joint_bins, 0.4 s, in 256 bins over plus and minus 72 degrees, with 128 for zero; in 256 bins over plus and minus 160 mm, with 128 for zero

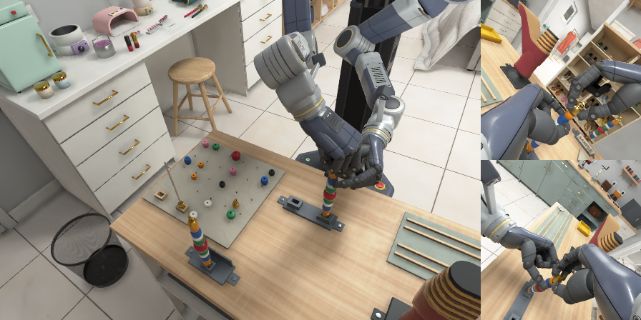R joints -29 68 13 43 22 -94 -63, 564 126 194, 0 0 -100, 0 100 0, 9, tips 15 34 124, 24 59 125, 6 58 125, -10 40 61, -21 40 55. L joints 94 -44 -63 103 49 -32 -9, 558 129 155, 78 -60 -18, -61 -79 0, 5, tips 16 -33 124, 15 -62 125, 7 -45 63, -10 -43 56, -22 -41 51. Torso joints 556. Base. Camera 992 237 652, -55 -45 -71, -55 83 -9

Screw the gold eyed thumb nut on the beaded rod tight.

114 109 127 166 93 142 201 0 128 129 128 128 127 128 128 126 127 128 128 127 128 128 126 128 128 128 128 128 128 128 0 128 128 128 128 128 128 128 128 128 128 128 128 128 128 128 128 128 128 128
